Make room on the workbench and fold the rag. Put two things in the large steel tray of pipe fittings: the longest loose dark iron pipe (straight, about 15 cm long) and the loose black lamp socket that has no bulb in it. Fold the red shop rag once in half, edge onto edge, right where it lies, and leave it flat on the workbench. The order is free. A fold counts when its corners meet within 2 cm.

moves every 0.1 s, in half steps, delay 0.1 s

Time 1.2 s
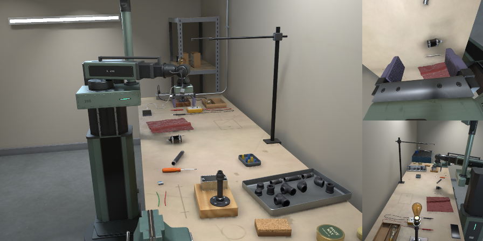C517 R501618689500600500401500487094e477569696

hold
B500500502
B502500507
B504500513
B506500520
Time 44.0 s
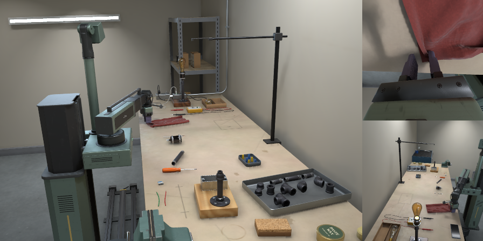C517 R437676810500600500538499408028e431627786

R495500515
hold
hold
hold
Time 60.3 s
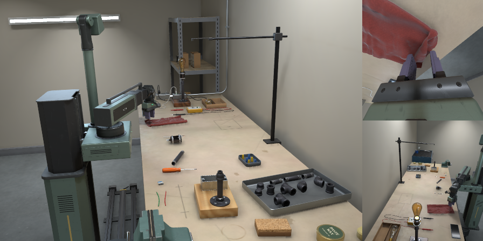C517 R442665798500600500439500420034e436616774

R509500484498534500500
R509500484500532500500
R508500486500526500500
R505500491500518500500
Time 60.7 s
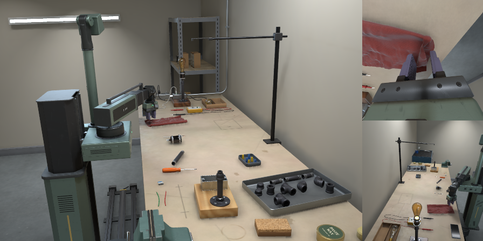C517 R444665794500600500421500438034e437616771

R501500496500510500500
hold
hold
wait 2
R500504500
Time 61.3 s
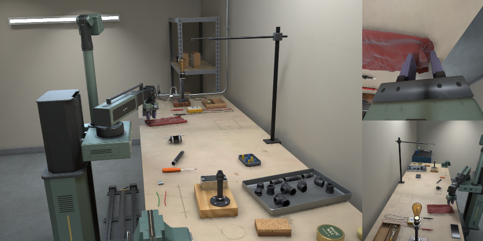C517 R445665794500600500417500443034e438616770

R500518500e500518500
R500532500e500532500
R500536500e500536500
R500528500e500528500
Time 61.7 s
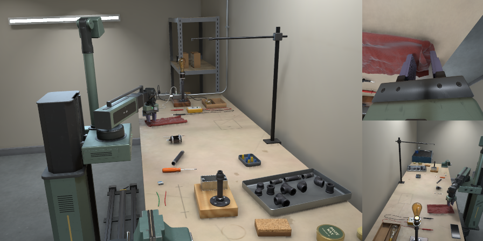C517 R445670794500600500418500443034e438620770

hold
R500502500
hold
hold
R500500500500500500466
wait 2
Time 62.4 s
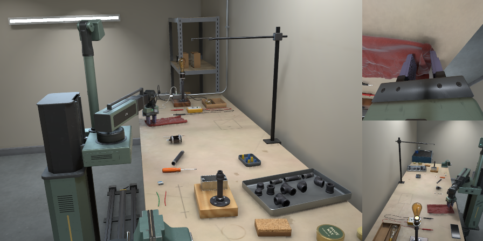C517 R445672794500600500418500443034e438624770

hold
hold
hold
hold
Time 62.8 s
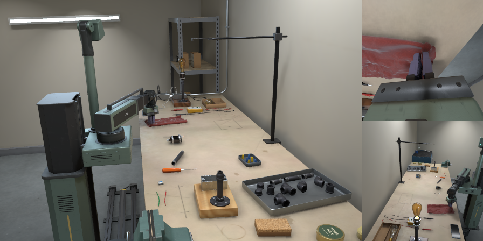C517 R445672794500600500418500443002e438624770

hold
R498500500503502491500
R496500499507504484500
R495498497511506480500
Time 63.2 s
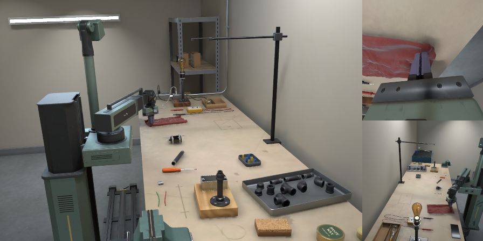C517 R444672794504600501417504444002e437624769

R495494497512508476500
R493492497514508473500
R493488497515508473500
R493486497515508473500
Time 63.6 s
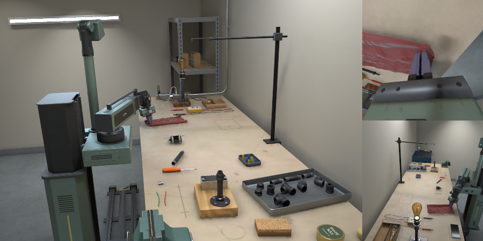C517 R443671793522597510417524450002e428624764

R491482497515508473500
R493480497516506475500
R494480499514506477500
R496482499511506482500
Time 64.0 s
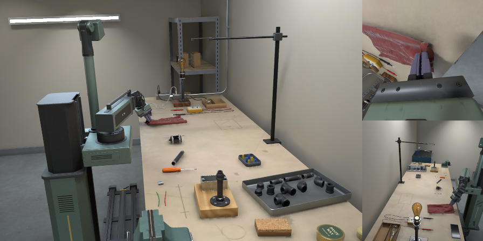C517 R441666792543588521422548461002e417624758

R496486499510504486500
hold
R500498500
hold
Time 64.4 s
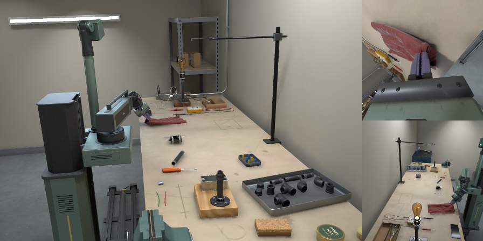C517 R441664792549584524424554464002e415624756

hold
R500508500495500509500
R502518500491500518500
R504522501488500524500
R504524501485500531500
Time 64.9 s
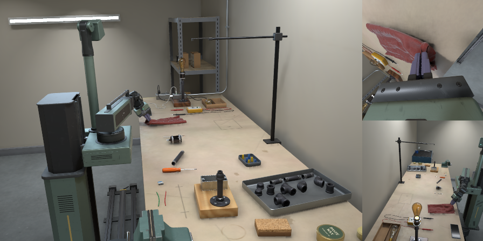C517 R441667792541589520420546462002e419624758

R505522503484500533500
R507518503486500533500
R504514501486500533500
R504510501485500531500
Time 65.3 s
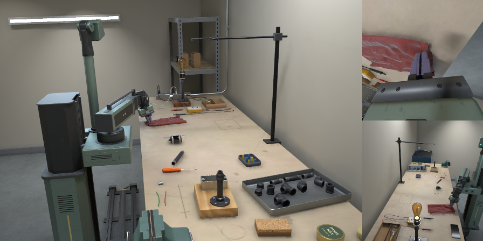C517 R442671793518598509412520458002e430624765

R504506501488500524500
R504502501491500520500
R500500500494500511500
hold
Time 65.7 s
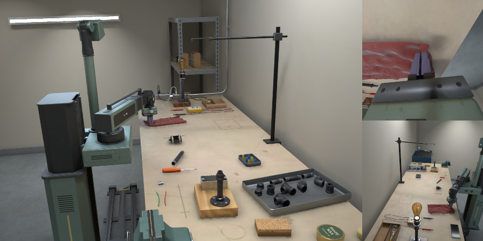C517 R443672793501600501410502457002e436624768

R500500500
hold
R500500500500500500518
hold
hold
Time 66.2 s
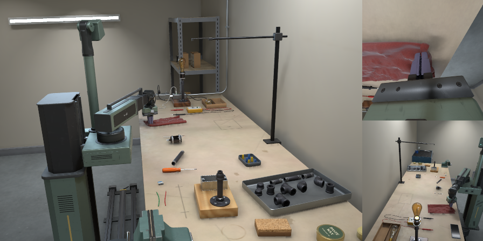C517 R443672793500600500410500457003e436624769

hold
hold
hold
R500496500
R500484500e500484498
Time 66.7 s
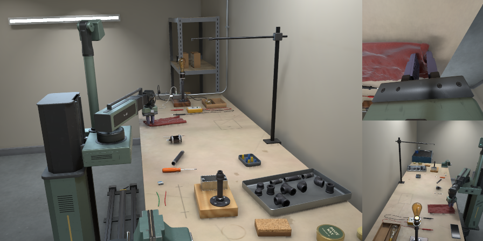C517 R443672793500600500410500457020e436624769

R500470500e500470498
R500468500e500468500
R500478500e500478498
hold
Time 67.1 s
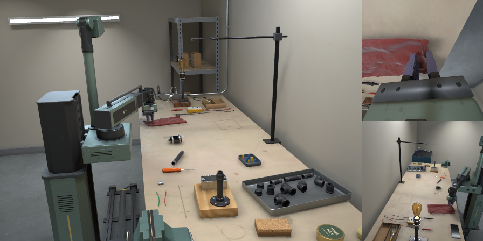C517 R443667793500600500410500457020e436617769

hold
hold
R509500494500506502487
R520500488499512504500
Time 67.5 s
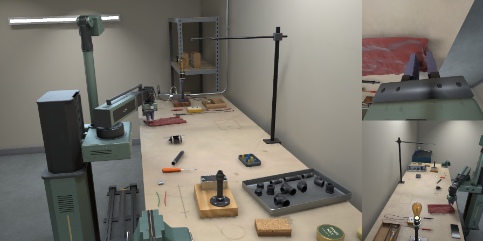C517 R443666793500600500410500457020e437617769

R526500485497516507500
R528500485497518507500
R524500486497516505500
R518500489499512504500
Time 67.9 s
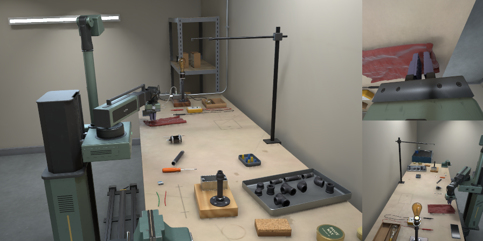C517 R448666790495600499406495467004e442617767

R511500494500508502500
hold
hold
hold
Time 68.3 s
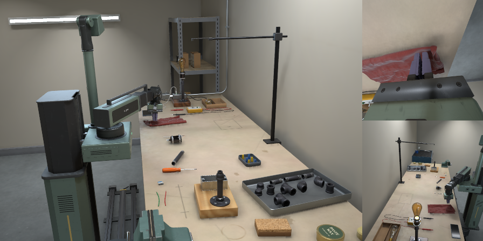C517 R451666788494600498404493474004e445617766

hold
R500504500
R500518500e500518502
R500534500e500534502
R500544500e500542502
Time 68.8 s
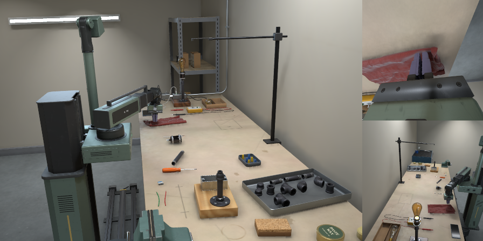C517 R451669788494600498404493474004e445619766

R500544500e500544502
R500532500e500534502
R500516500e500516502
hold
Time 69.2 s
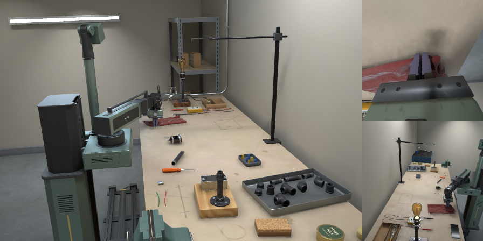C517 R451677788494600498404493474004e445628766

hold
R500500500498500500507
hold
hold
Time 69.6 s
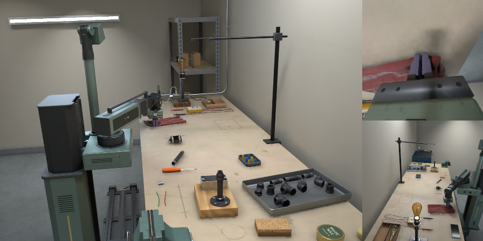C517 R451677788494600498404494474008e445628766

R500500502
R500500502500500500507
R498500500
R496500501500500502508
